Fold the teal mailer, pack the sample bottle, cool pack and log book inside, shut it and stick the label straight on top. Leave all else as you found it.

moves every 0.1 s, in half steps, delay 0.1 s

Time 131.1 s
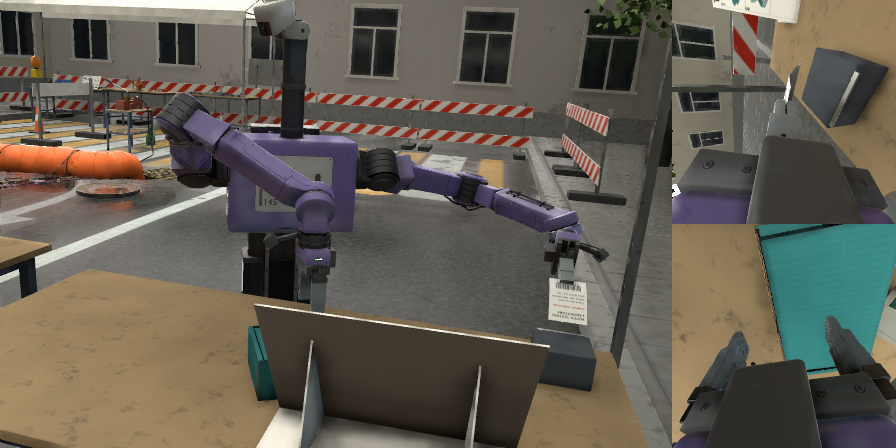C514 R494620537501600497529497404080e421528563 L633605555476537410510593536000e601576675

R502476440501590498470 L369502473500486500500
R500474436503598500500 L358500470500484500500
R500478446503584500500 L379500476500486500500
R501484458501562498500 L410500481
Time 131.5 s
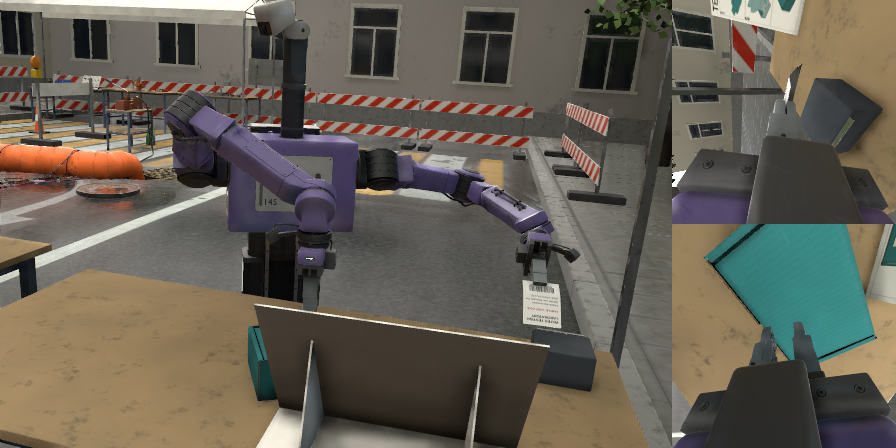C514 R494616528500600497483497401024e426527565 L614606551484538409507593537000e599575680

R503488470500546500500e512504501 L435500487500494500500
R502490474500538500500e510506500 L444500489500494500500
R501490476500538500500 L443502490500494500500
R500490473500538500500 L439502488500496500500
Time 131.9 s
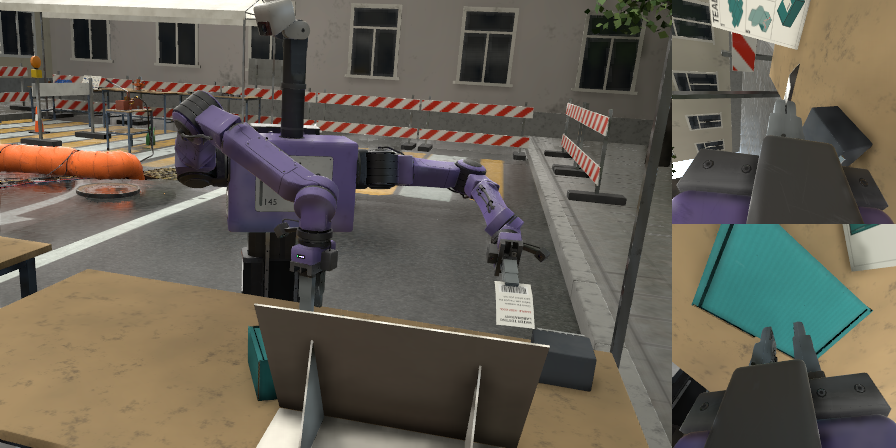C514 R494613522500600499451498413024e429527565 L600606548488538408505593538000e600569680

R501490471500540500500 L438502487500496500500e502518487
R501490471500542500500 L436500485500494500500
R500490473501544498500 L437500484499492502500
R500488470501546498500 L432500485500490500500
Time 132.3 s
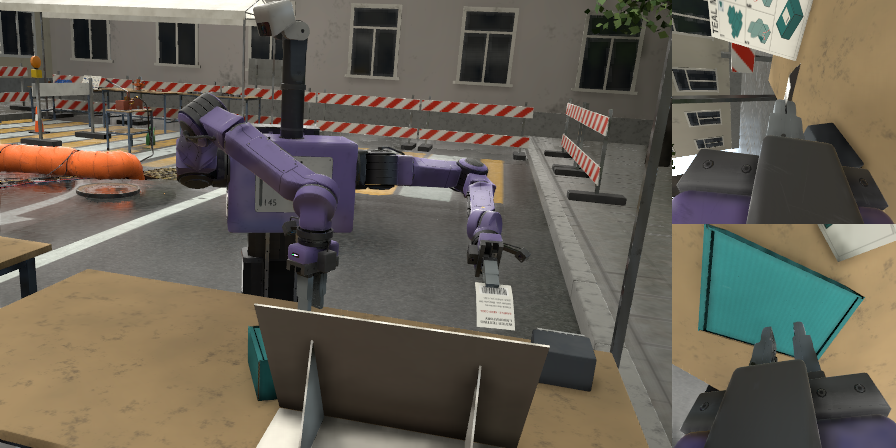C514 R494612517499600499431499428024e432528566 L589607545491538408504592538000e601570678

R501484458501562498500 L408502480500490500500
R502482450500576500500 L386502476500488500500
R502484460500562500500 L398500477498488499500
R501492478 L430498483498490499500
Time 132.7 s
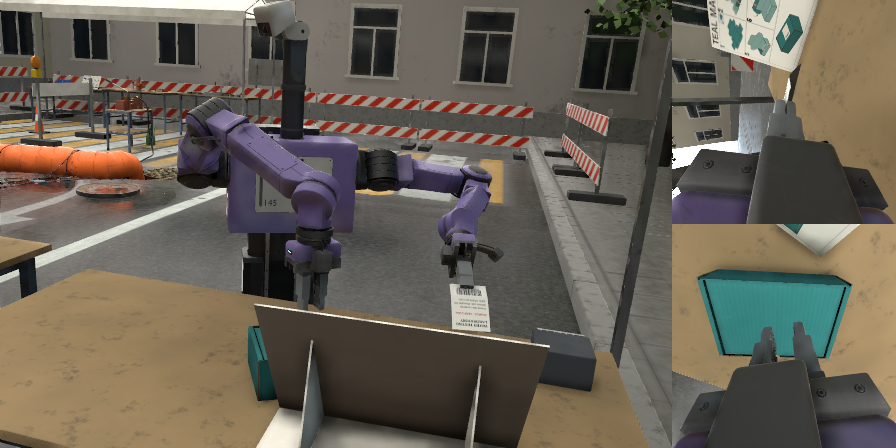C514 R495609511500600500412500452024e437531566 L576607543496538408502592538000e603572670

R499498494 L453498490500492500500
Re500498500 L458500494e506474448
L453500493499496502500e505486446
L452504492500496503500e502496447
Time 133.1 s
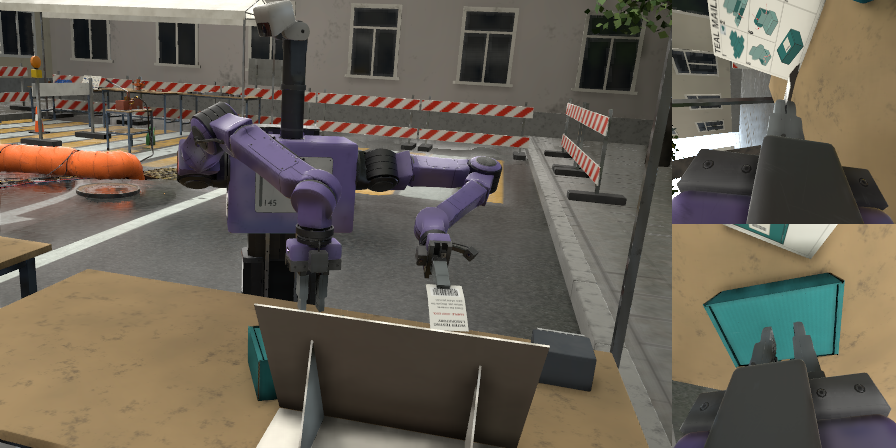C514 R495608507500600500404500471024e438532566 L562606539502537407500593537000e606563658

L435502487499494502500e499488420
L408502480500490500500e485480372
L376502473500486500500e466478326
L356504469500484500500e441484303
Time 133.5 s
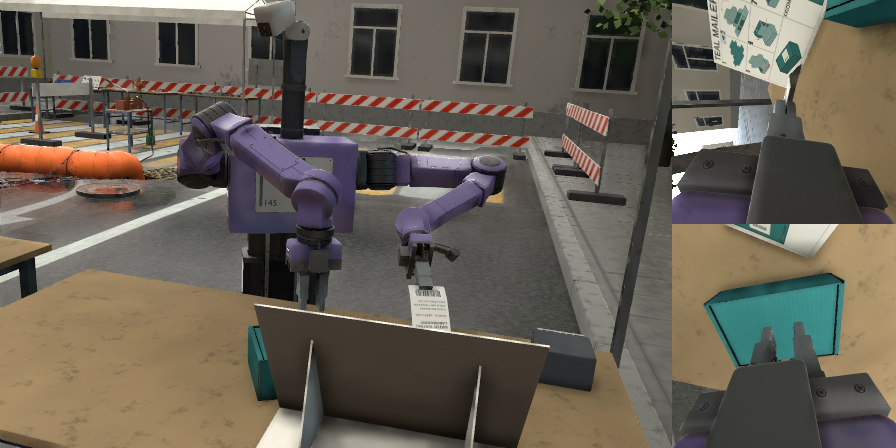C514 R495608507500600499404500471024e438532566 L551607537505537407498593537000e606561644

L355502468500484500500e414504310
L354502469500484500500e396518324
Re496502495 L354504472501484498500
L354500472498484499500
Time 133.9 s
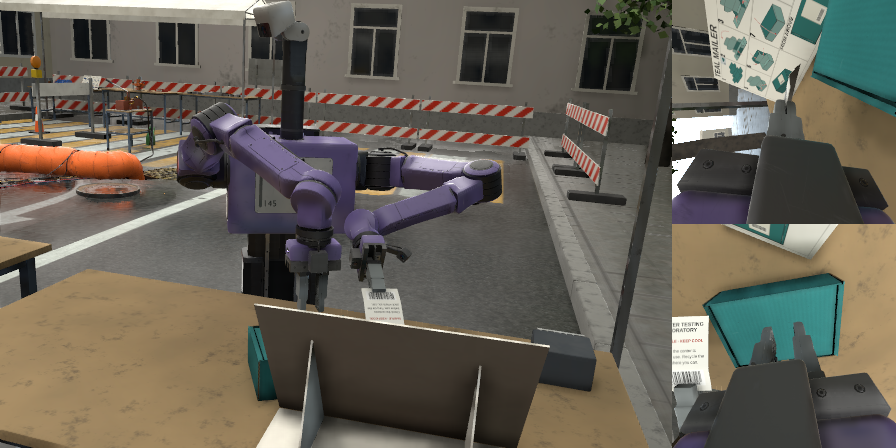C514 R495608507500600500404500471024e438532566 L525608531514538408494593537000e592561610

L353504474498484499500
L353500471498486499500
L375500478500488500500e366534436
L422498488e418520467
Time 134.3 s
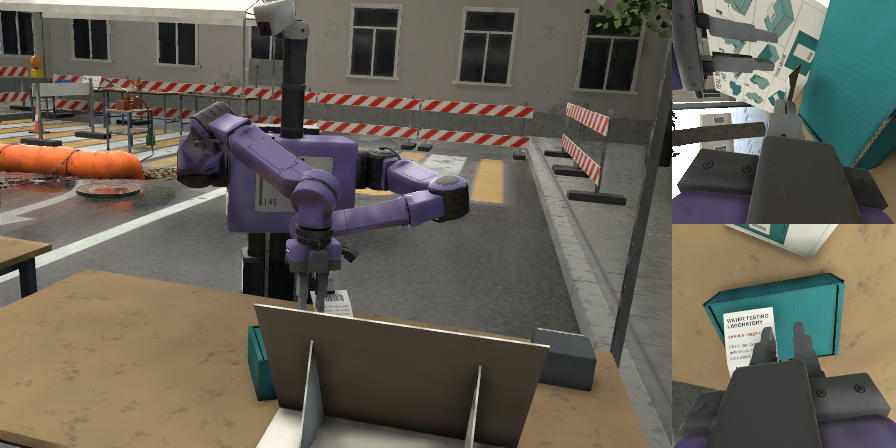C514 R495608507500600500404500471024e438532565 L502608527523537410490593536000e567568588

Le470512490
hold
hold
hold
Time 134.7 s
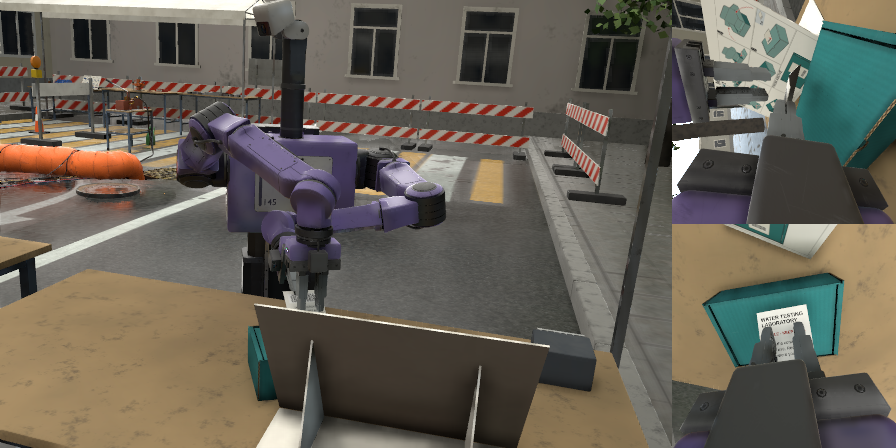C514 R495608507500600500404500471024e438532565 L489608525527538411489593536000e556571584

L494512501
L490524503
L491538506
L495542506
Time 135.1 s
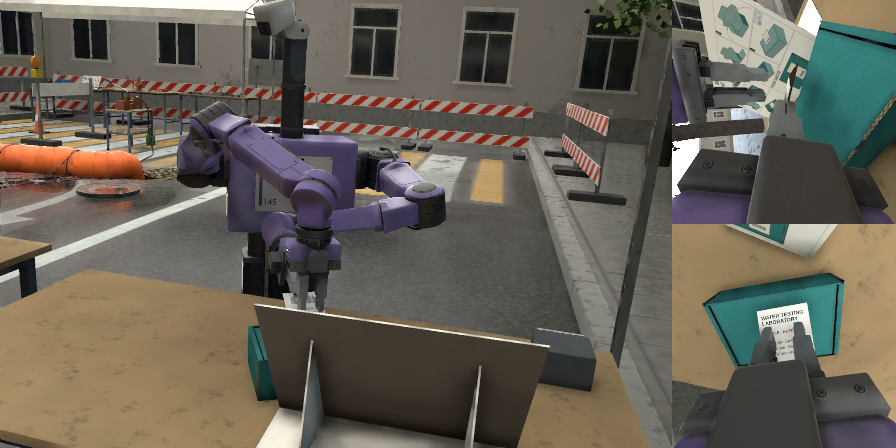C514 R495608507500600500404500471024e438532565 L489610525527538411489593536000e556572584

L497544508
L497544510
L495542514e493526502
R500504500 L495544516e495528504
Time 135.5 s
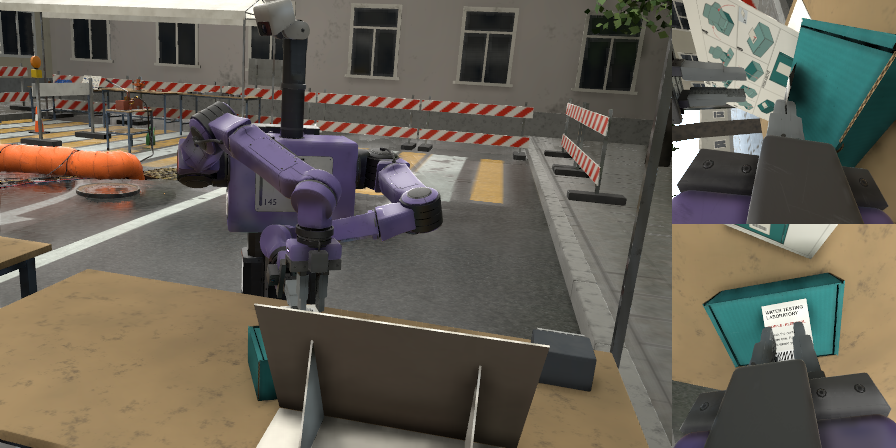C514 R495608507500600500404500471024e438532565 L488618526527537411489593536000e554575584

R499524502 L495542516e495526504
R496546505 L498536513e493518502
R495564506 L498524509e496512502
R495568506500502500500
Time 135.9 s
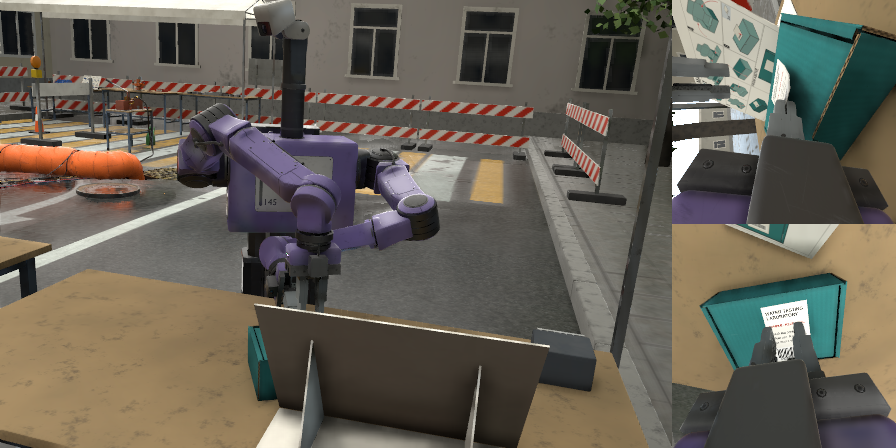C514 R495610507500600500404500471024e438533565 L487624529526537411489593536000e552579584

R494570508 L499502502
R495564506
R496552505
R498534503
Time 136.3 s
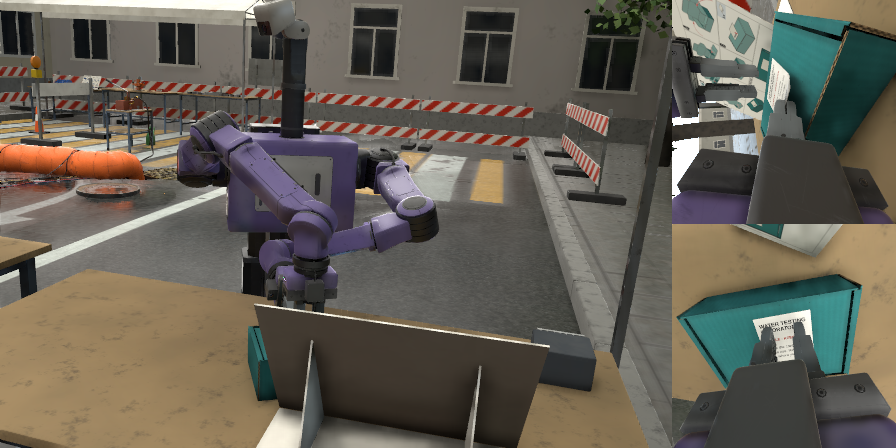C514 R494624509500600500404500472024e438537563 L487627529526537411489593536000e552580584

R499524502
R500518500
R500514500
hold
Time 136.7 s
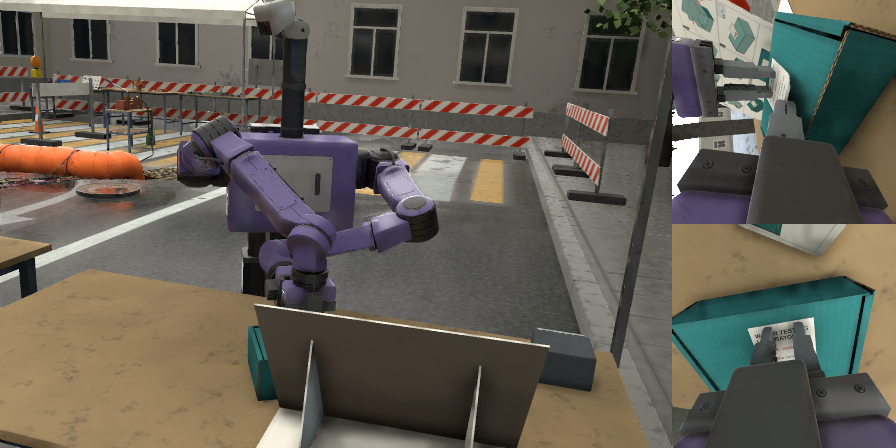C514 R493629509500600500404500471024e439539563 L487627529527537411489593536000e552580584

hold
L499498502500500500512
R500510500 L499494502
hold
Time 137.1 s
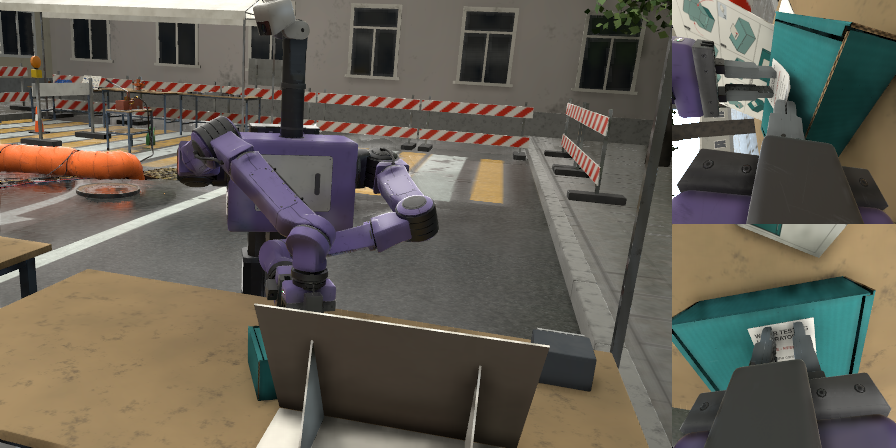C514 R493629509500600499404500471024e439539563 L487626529527537411489593535000e552580584

L500496503
L494498525
L485498551
L481504563e493542510
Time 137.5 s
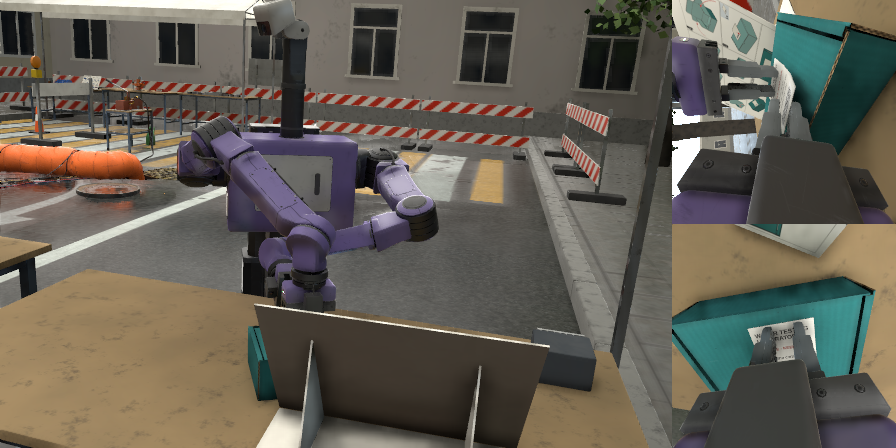C514 R493629509500600499404500471024e439539563 L487625531527537411489593535012e552580584

L484510555
L490516537
L492522521
L497536508
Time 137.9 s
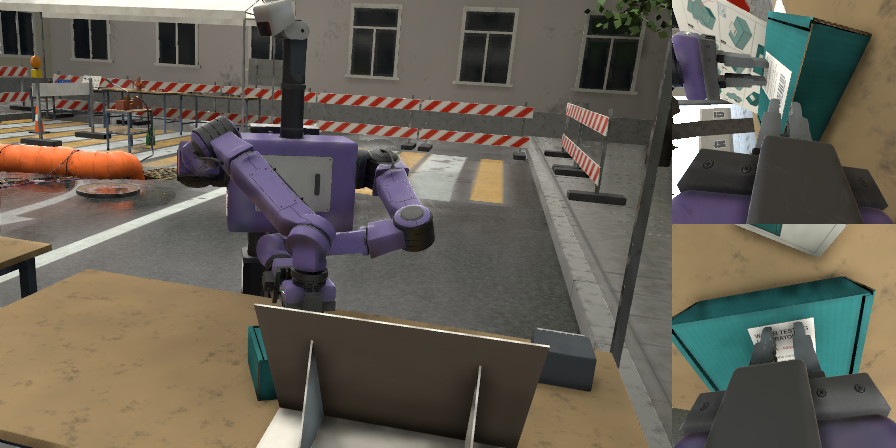C514 R493629509500600499404500471024e439540563 L484626541526537411489593535012e551587586

R500510503 L500548497
R495512516 L505540484
R491512533 L509524474
R486512549 L508506479
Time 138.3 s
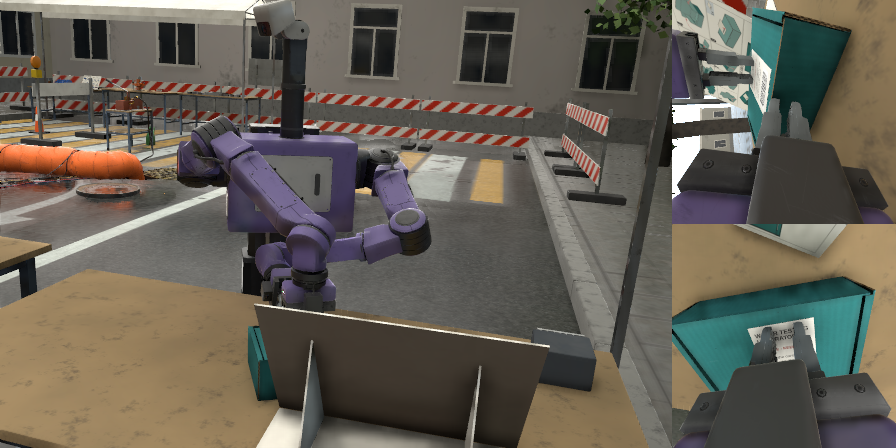C514 R493629509500600499404500472024e439539563 L483633542527537411489593535012e549589586

R483512557 L504502488
R483512557 L504502491503500500500
R483512557
R483512557e483472510
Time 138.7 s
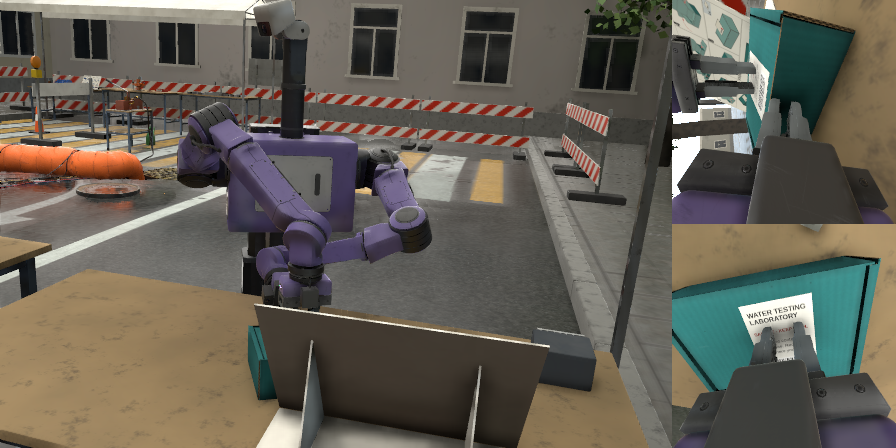C514 R491629517501600497404500472024e437532565 L484634540526537411489593535012e549587586

R482512559
R481510560
R482510559 L503502492500500500500
R488510541 L502502494
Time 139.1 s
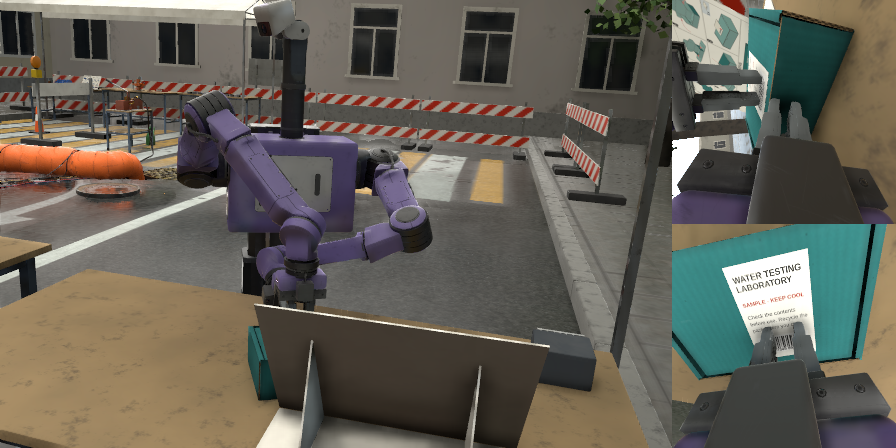C514 R488630526501600498404500471024e434526568 L484634540526537411490593536012e549587586

R493510522
hold
hold
hold
R498472503 L495494514
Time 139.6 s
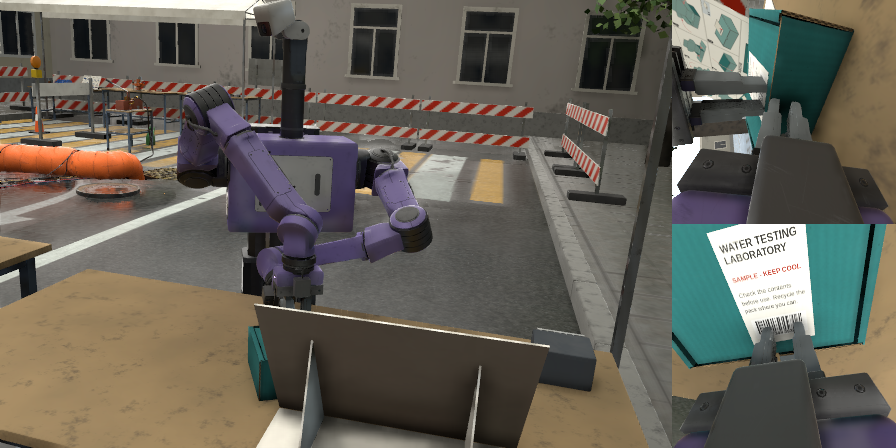C514 R487630531500600498404500472024e433523569 L484634540526537411490593535012e549587586

R494436501504500501540 L490488530e503524510
R487416491503500500540 L486480542
R471428489502500501540 L489476542500500500540
R445444477500500500531 L490466537500500500540
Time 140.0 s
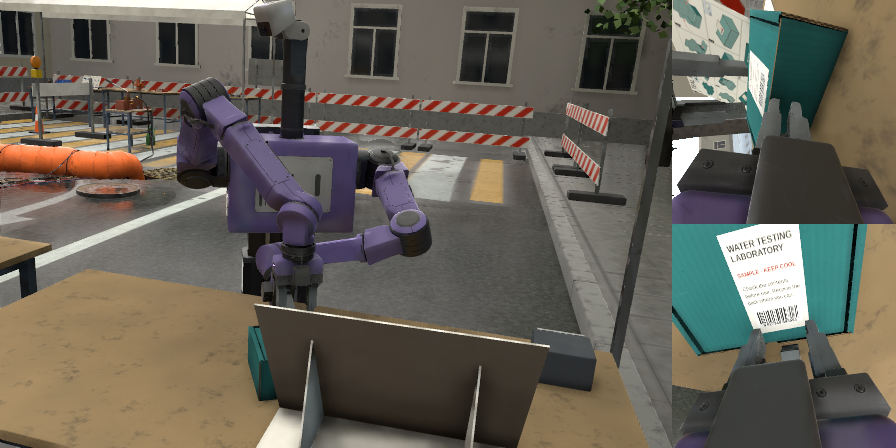C514 R486622530500600500404500472063e430519571 L483633544526538411489593536012e549590587

R420452464e432478505 L491458533500500500540
R398450453e416482503 L488446536500500500540
R384448449e412486505 L485436541500500500534e492564534
R377446447e411488509 L481430546e481604563
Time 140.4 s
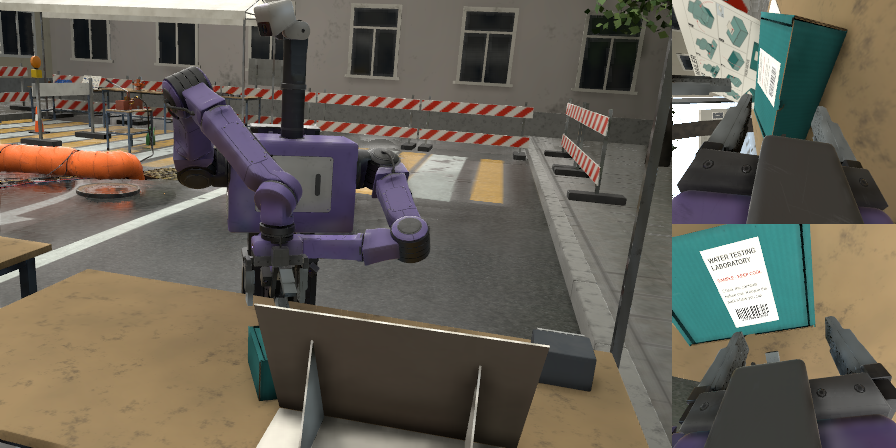C514 R474612525501600499404500472094e419514573 L481625550526538411489593536089e550595589

R382448451e420492511 L486434542e470624585
R419464465 L494454528e473594570
L501478513e484546538
R491496496500500503500 Le496510509
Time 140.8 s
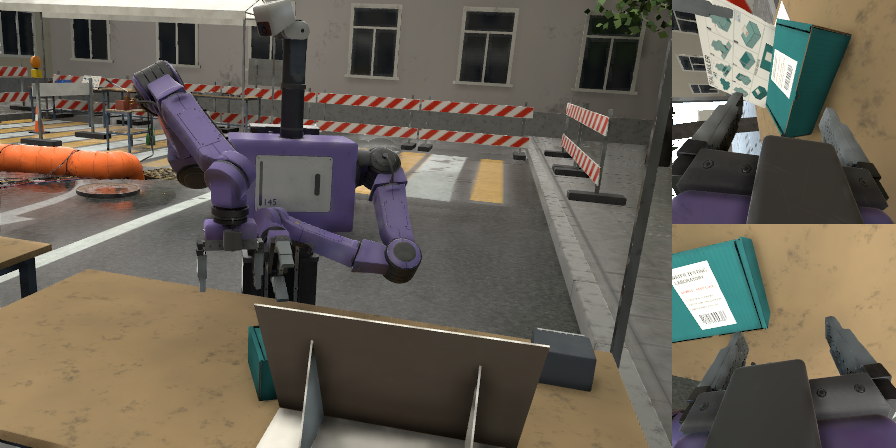C514 R455603517501600500404501472094e404513575 L478615557525539411489592537094e546613601

R501500498
hold
hold
hold
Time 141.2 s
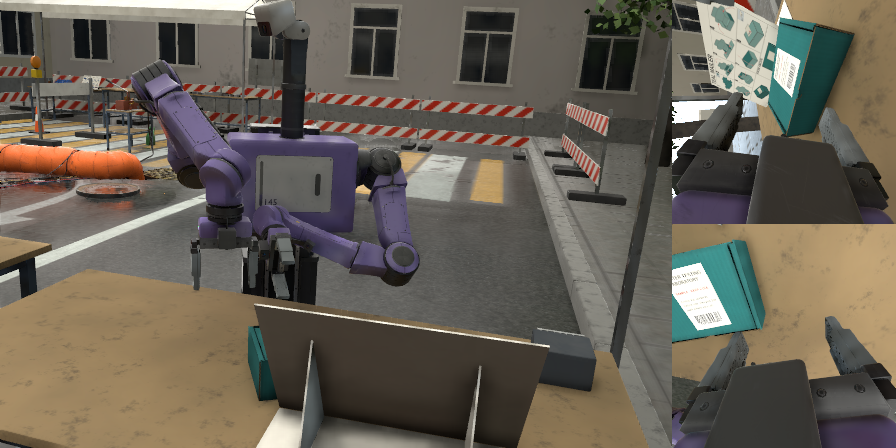C514 R452602516500600500404500472094e404513575 L479613558526538411489592536094e545614602

hold
hold
hold
hold
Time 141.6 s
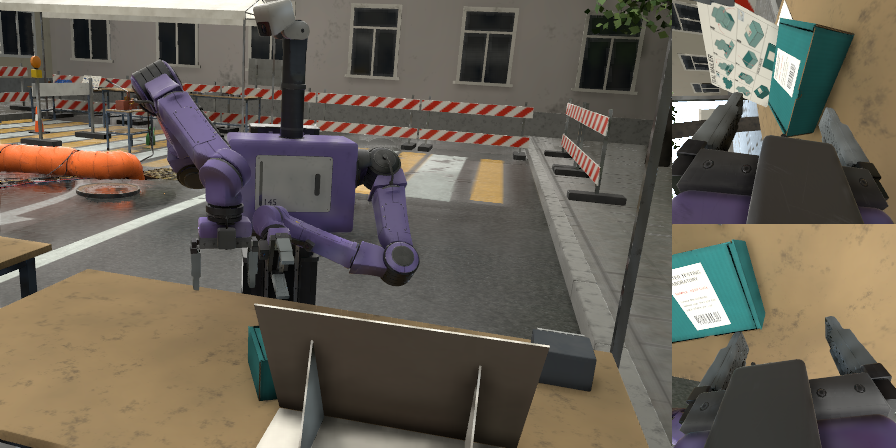C514 R452602516500600500404500472094e404513575 L478613558526538411489593536094e545614602

hold
hold
hold
hold
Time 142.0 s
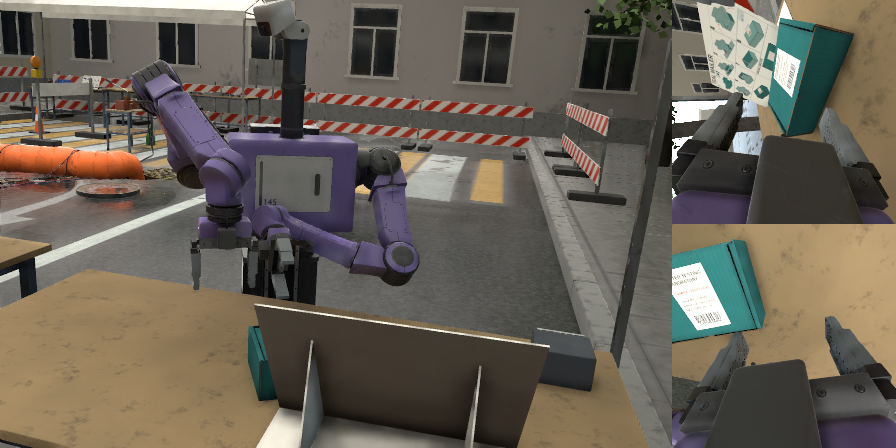C514 R452602516500600500404500472094e404513575 L478613558526538411489593536094e545614602

hold
hold
hold
hold
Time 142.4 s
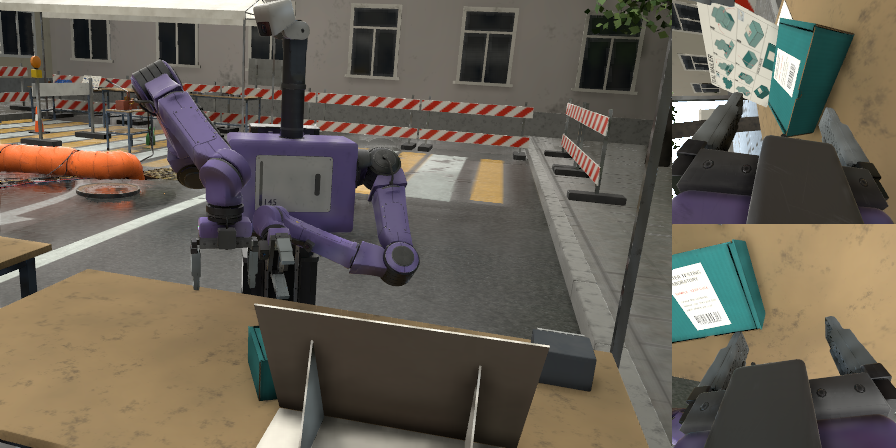C514 R452602516500600500404500472094e404513575 L479613558526538411489593536094e545614602

done
